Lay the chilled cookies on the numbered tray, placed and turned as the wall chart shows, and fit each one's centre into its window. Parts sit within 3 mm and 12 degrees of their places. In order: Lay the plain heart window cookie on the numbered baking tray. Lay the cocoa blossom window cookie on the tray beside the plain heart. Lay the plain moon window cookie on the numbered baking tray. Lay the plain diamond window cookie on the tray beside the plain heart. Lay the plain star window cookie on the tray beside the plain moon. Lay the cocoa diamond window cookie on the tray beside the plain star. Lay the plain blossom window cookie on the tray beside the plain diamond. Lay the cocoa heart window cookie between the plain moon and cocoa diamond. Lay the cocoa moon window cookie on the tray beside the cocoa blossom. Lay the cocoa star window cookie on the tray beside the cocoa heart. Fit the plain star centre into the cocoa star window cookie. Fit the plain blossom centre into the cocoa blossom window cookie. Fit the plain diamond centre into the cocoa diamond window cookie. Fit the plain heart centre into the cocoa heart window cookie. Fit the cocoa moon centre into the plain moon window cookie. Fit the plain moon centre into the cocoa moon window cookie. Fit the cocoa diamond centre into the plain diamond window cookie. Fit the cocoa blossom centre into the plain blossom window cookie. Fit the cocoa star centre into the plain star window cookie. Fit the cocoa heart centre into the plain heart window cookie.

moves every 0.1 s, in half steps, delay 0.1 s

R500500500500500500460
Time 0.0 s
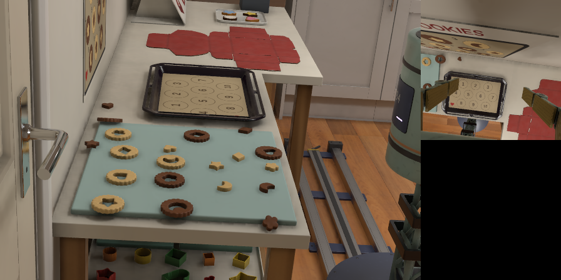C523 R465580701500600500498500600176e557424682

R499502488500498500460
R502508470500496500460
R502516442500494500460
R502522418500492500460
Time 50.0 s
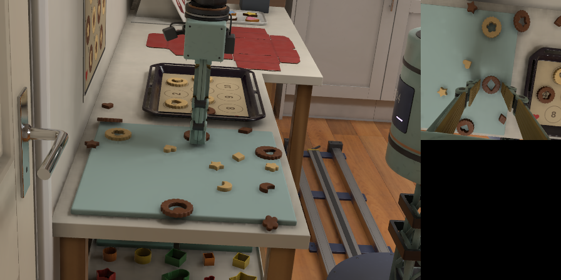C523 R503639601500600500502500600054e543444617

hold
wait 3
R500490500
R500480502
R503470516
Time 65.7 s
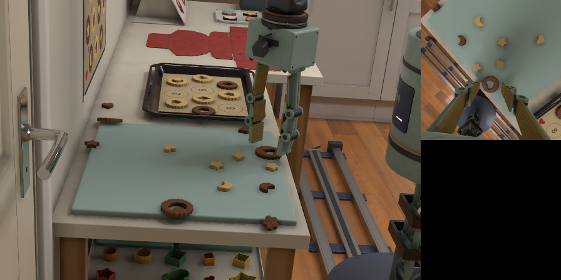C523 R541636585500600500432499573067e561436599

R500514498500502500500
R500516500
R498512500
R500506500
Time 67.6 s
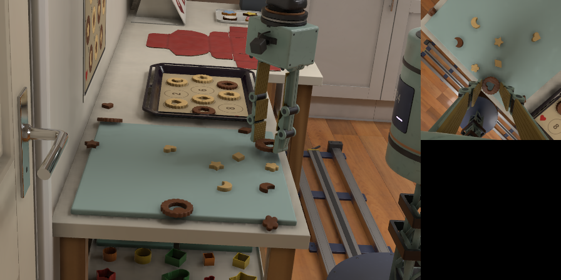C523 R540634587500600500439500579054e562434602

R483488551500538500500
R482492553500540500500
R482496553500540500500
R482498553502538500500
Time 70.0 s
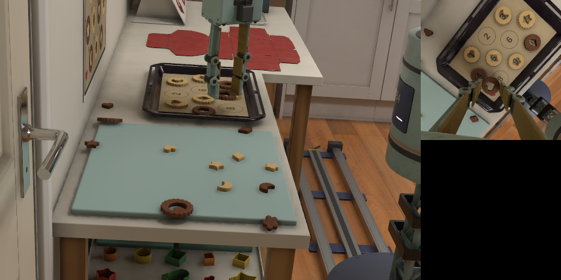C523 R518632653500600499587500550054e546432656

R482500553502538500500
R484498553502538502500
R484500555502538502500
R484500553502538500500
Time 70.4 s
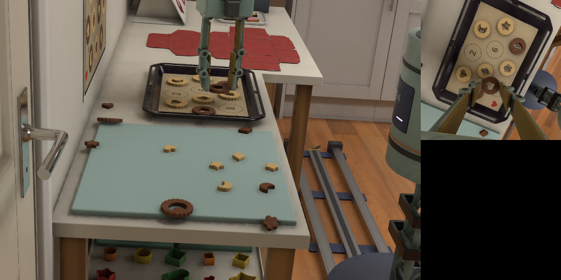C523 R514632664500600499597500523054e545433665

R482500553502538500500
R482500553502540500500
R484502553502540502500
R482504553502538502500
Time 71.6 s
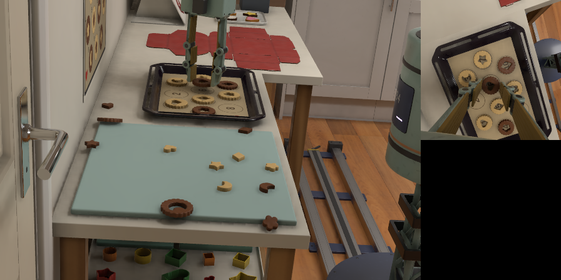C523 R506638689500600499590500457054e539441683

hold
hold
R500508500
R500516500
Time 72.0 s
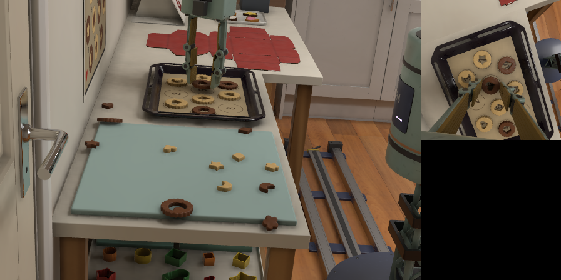C523 R506639689500600500590500457054e539441683

R498516500
R500510500
R500506500
R500506500500500500506
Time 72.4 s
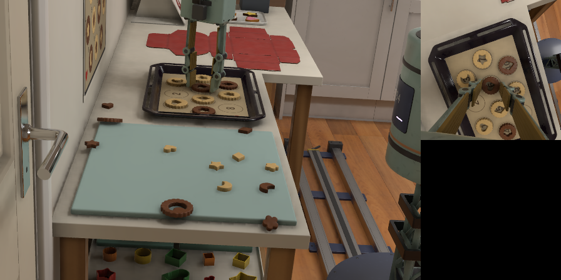C523 R506642689500600500590500457054e537443684

hold
hold
hold
hold
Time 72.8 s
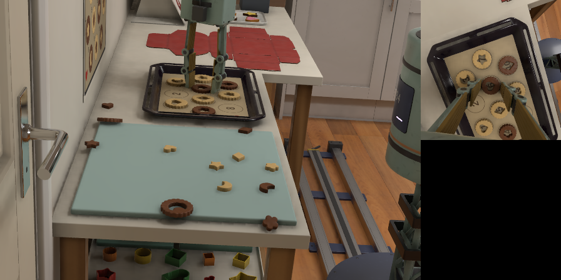C523 R506642689500600500590500457061e537443684

hold
R500490500
R500478496500500500506
R499464484500492500500
R498458464500482500500
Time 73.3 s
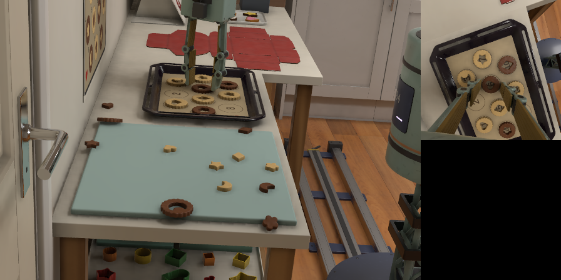C523 R505638688500600500591500459066e539440682

R495464432500474500500
R495476404500470498500
R492490386500466498500
R492496384500464498500
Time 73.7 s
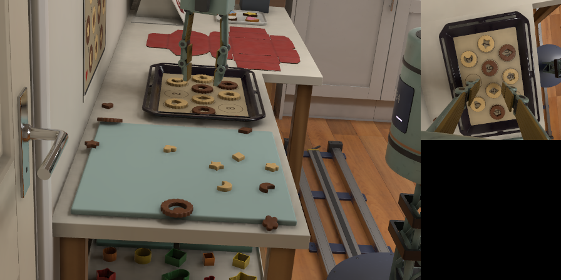C523 R504632670500600501598500479067e542436668

R492500384498464500500
R492502384496466500500
R494500384496466500500
R492502384496464498500
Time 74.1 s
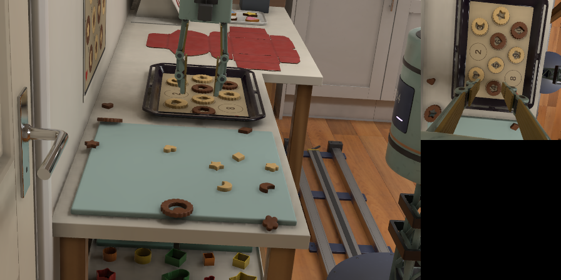C523 R503632646500600502600500504067e542436649

R492502382496464498500
R492502382496466500500
R492500384496466500500
R492500384496466500500
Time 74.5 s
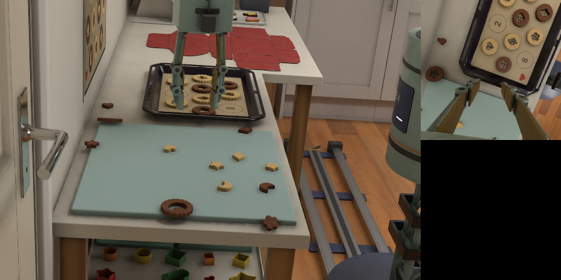C523 R502632622500600502596499529067e544438632

R492500384496466500500
R492500382496464500500
R492500382496464500500
R492502382496464498500
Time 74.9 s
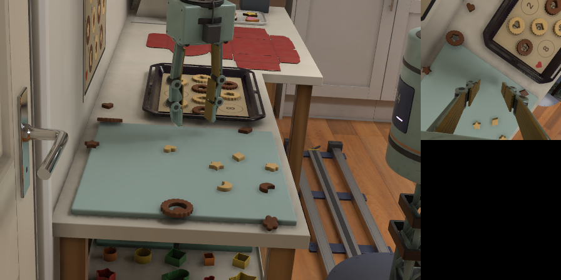C523 R500632598500600502585499552067e547441616

R492502384496466500500
R492502384496466500500
R492502384496466500500
R490502382496464500500
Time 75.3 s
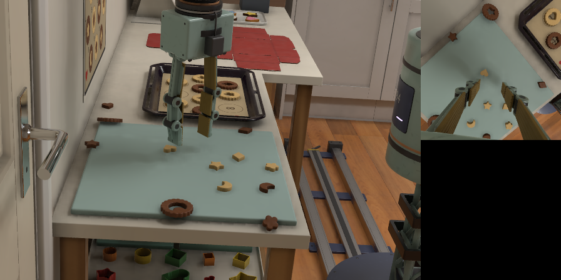C523 R499632574500600502570498572067e550445601

R492500384494464500500
R492500384494466500500
R490502384496466500500
R490500382496466500500
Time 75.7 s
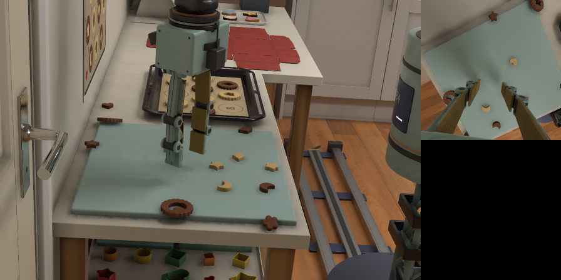C523 R497632550500600502549498587067e552451588

R492502384496466500500
R492502388496466500500
R493506400496470502500
R492512416496474502500
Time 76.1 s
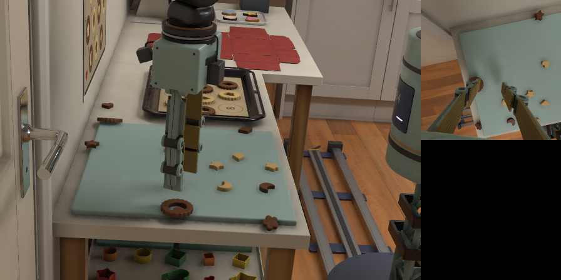C523 R496632527501600502527498596067e555459576

R496518444494482502500
R496522468496490500500
R497514488496496500500
hold
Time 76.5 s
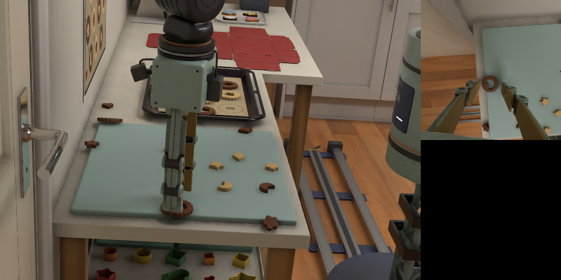C523 R496636519501600501518498598067e554464571

R500500502
hold
R500502500
R500508500
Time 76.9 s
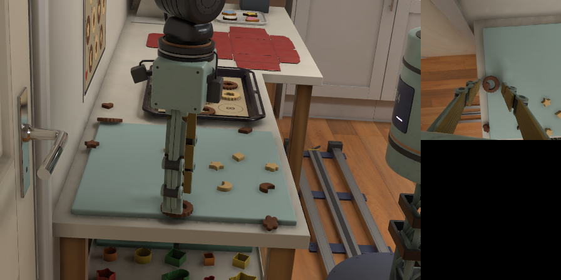C523 R496636519500600500518500598067e554464571

R500514500500498500500
R500516500
R500512500
R500508500
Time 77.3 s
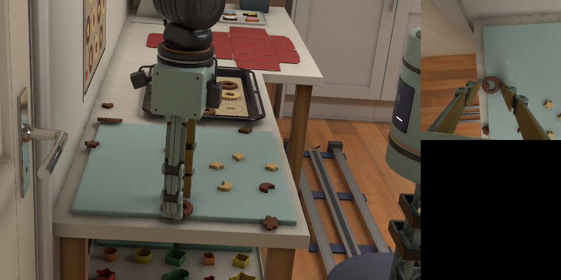C523 R496639519500600500517500599067e553465570

hold
hold
R500500500500500500486
R500500500
hold
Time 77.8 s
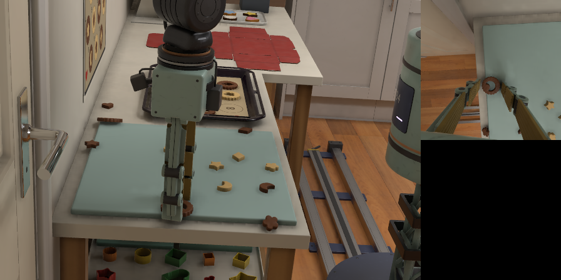C523 R496639519500600500517500599064e553466570

hold
hold
hold
R500490500
R500480502500498500500
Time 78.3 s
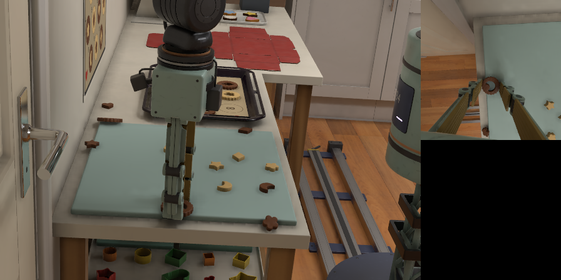C523 R496639519500600500517500599055e553465571

R503472510500490500500
R505472522500480500500
R509476541500470500500
R510480559500464500500
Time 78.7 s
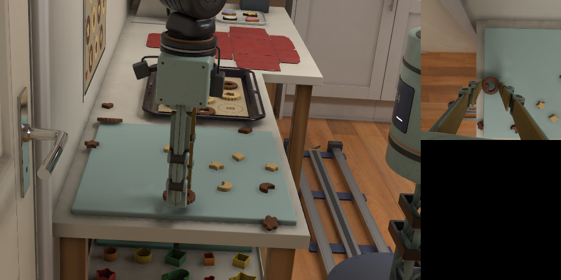C523 R497633525500600500500500600055e555460574

R513488569500460498500
R515496571502460498500
R515498569502460498500
R515500571502460498500
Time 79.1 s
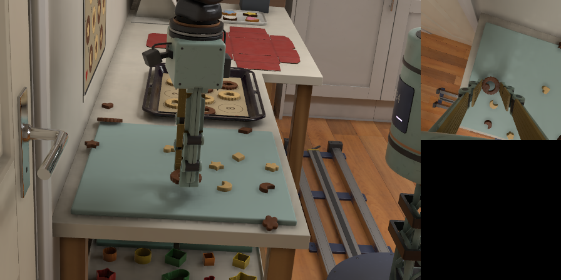C523 R500632538500600499475501597055e555453582

R513498571502460500500
R515500571502462500500
R515500569502462498500
R515500569504460498500
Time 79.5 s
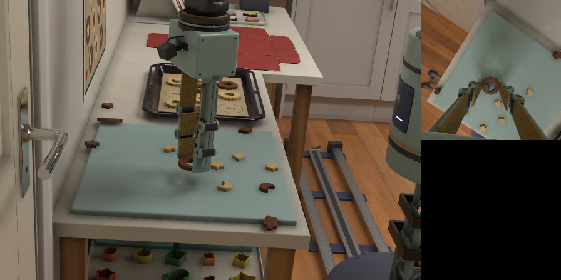C523 R502632552500600499448501586055e554447590

R515500571504460500500
R515500569502460500500
R513500571502462498500
R513498569502462498500
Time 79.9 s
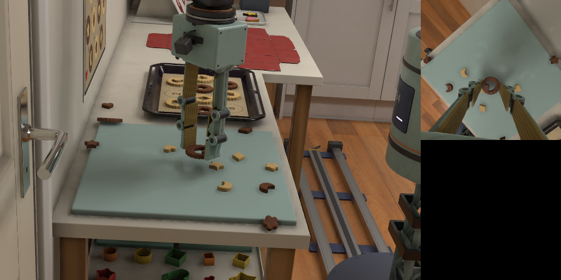C523 R505632567500600499426501567055e553443598

R515500571502460500500
R517500569502460500500
R515500569504460500500
R515500569504460498500
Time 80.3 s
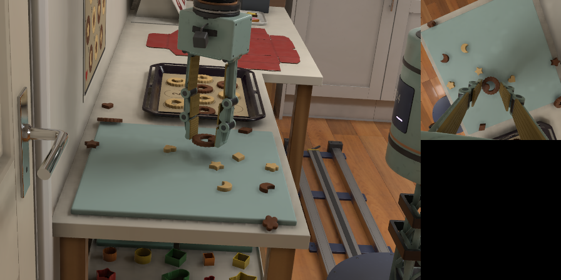C523 R508632582499600499409500542055e552440606

R515500571502460498500
R515500571502462500500
R515500571502462500500
R515500569502460500500
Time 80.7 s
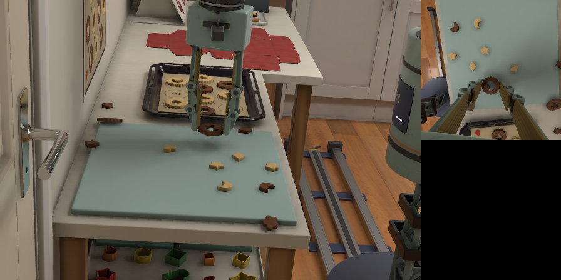C523 R511632597500600499401500514055e551437615

R513500569504460498500
R515498569504460500500
R515500569502460500500
R515500571502462500500
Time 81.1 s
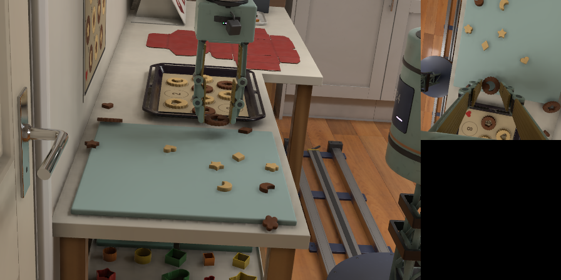C523 R514632611500600499401499485055e549435624

R515500571502462498500
R515500569502460498500
R515500571502460500500
R515500569504460500500
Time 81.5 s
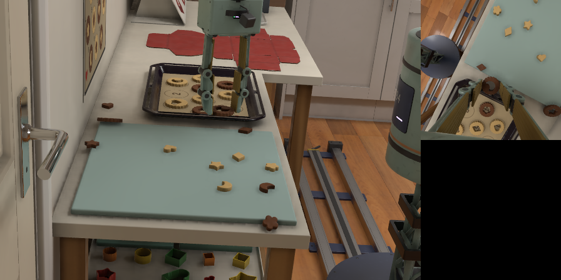C523 R517632626500600499410499457055e548433635

R515500569504460500500
R513500569502460500500
R515502571502462500500
R515502571502462500500
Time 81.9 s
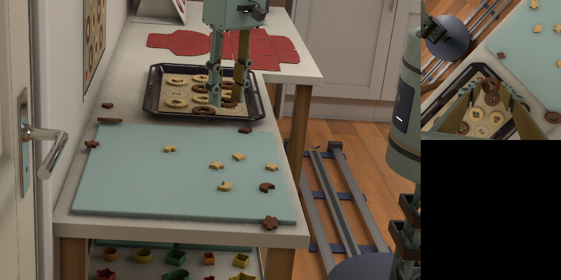C523 R520632641500600499426499433055e547432646

R515504569502460500500
R515510567502460498500
R512516557502466500500
R509524543504472500500
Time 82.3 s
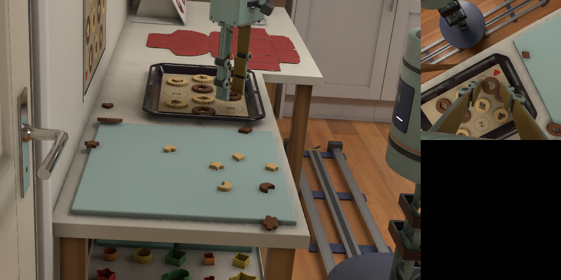C523 R523634656500600499449499414055e545433656

R508528526504480500500
R503526510502488500500
R500516502
hold
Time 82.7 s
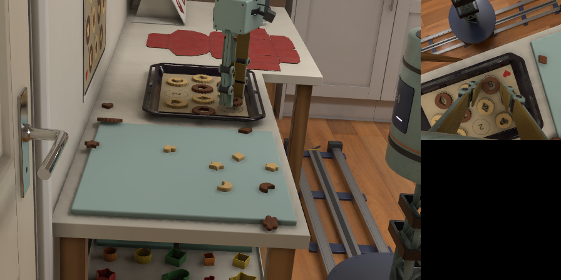C523 R523639658500600500456500410055e541437658

R498498500500500500500
hold
hold
R500508500500498500500
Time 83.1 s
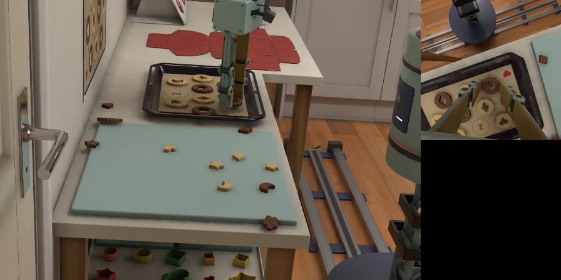C523 R523639658500600500456500410055e541437658

R498516502500496500500
R498518502
R500512500
hold
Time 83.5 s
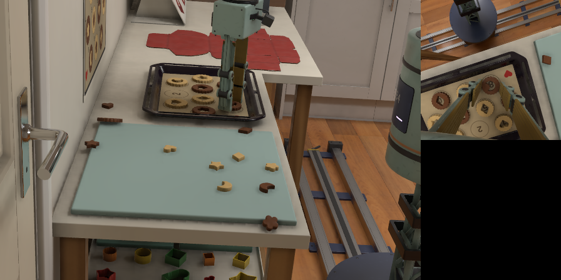C523 R523642658500600500458500409055e538440659

R500502500500500500506
hold
hold
hold
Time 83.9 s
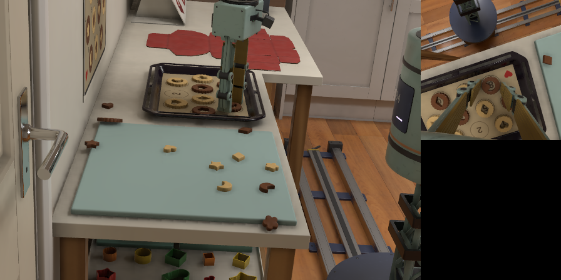C523 R523642658500600500458500409061e538440658

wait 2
R500492500
R500482500500502500503
R498476498500510502500
R496478498500520504500
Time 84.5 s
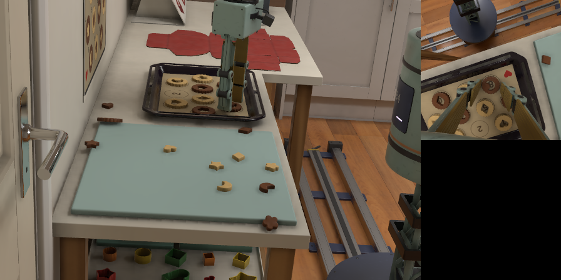C523 R523639658500600500457500410063e541437658

R490478495500530504500
R481478491498536504500
R475482486498540504500
R471486484498540504500
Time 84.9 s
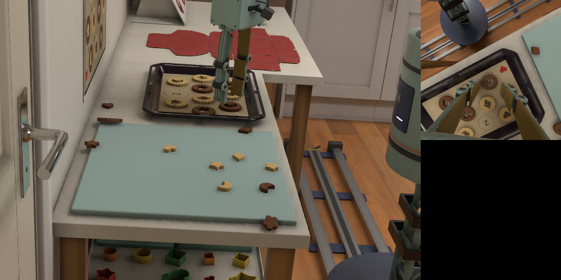C523 R520635657497600500438498422064e544434657

R471488482498540502500
R469492482498540502500
R467494484498540502500
R469496482498540504500
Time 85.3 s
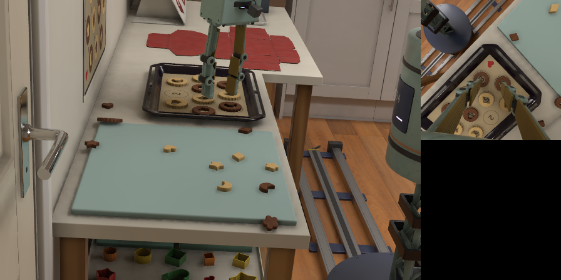C523 R514633653495600500417496444064e545433655

R469498482496540504500
R469500482496538504500
R467500484496538502500
R467500482496540502500
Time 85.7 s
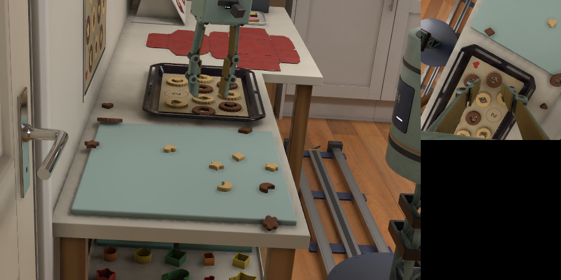C523 R507632650493600500405494470064e544434652

R469500482496540502500
R469500482496540502500
R469500482494540502500
R469500482494540502500
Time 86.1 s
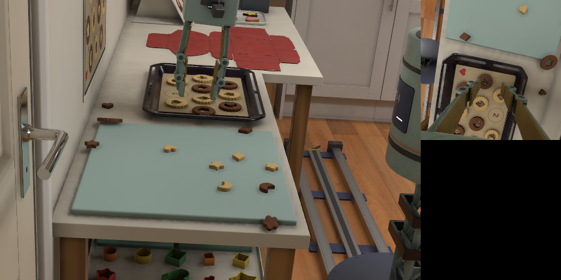C523 R501632646493600499400493499064e543436650

R469500482494538502500
R471500482496538502500
R469500484494540502500
R469500484494540502500
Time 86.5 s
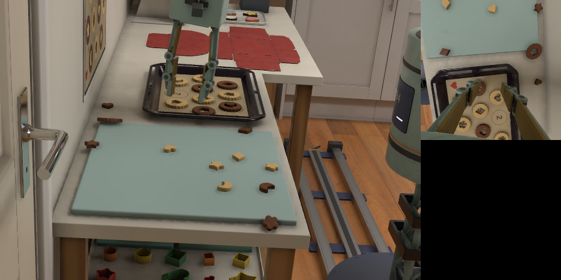C523 R494632642492600499404492528064e541437648

R469500484494540502500
R469500482494538502500
R471500482494540502500
R469498482492540503500
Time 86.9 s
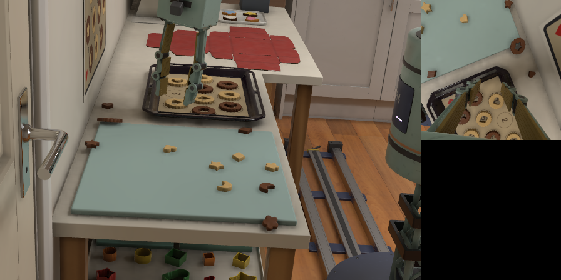C523 R488632639490599497417493555064e540439647

R469500482492538503500
R469500484492538501500
R469500482492538501500
R469500482492540501500
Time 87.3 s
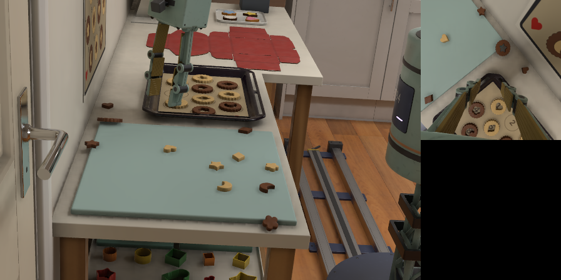C523 R481632635489599495436496577064e538441646

R469498482492540501500
R469500484492540501500
R469500484490538501500
R471500484490538501500
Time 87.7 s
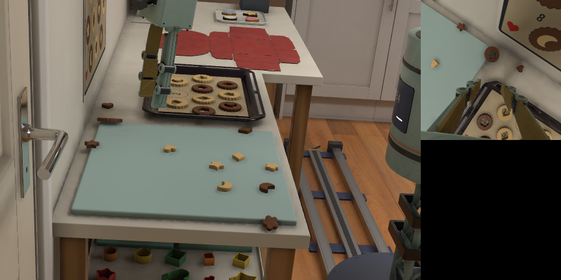C523 R475632632488599494461501592064e537443645

R471500484490538501500
R469500482490538501500
R469500482490538499500
R471500482488538499500
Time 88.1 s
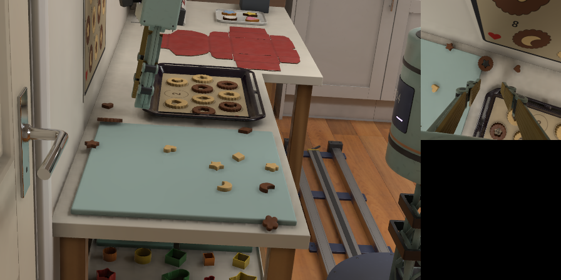C523 R469632628486599491488508599064e535445644

R471500484488538499500
R469502484488540499500
R469502482488538497500
R471504482488538497500
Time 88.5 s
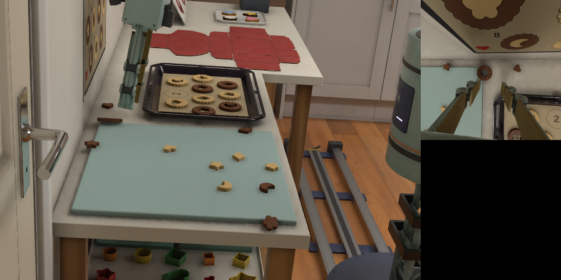C523 R462633624485598487517515597064e533448644

R471506484486538497500
R471508484486536497500
R477512488488532497500
R483514489490528497500
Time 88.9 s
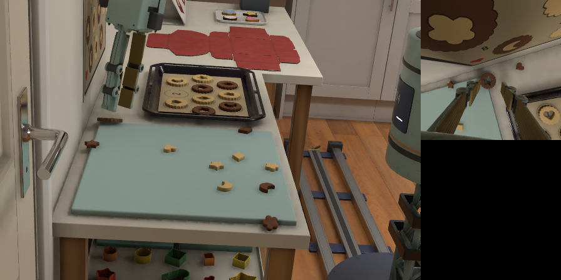C523 R457634621485597483543522587064e530451644

R491514493492522497500
R496510496494516498500
hold
hold
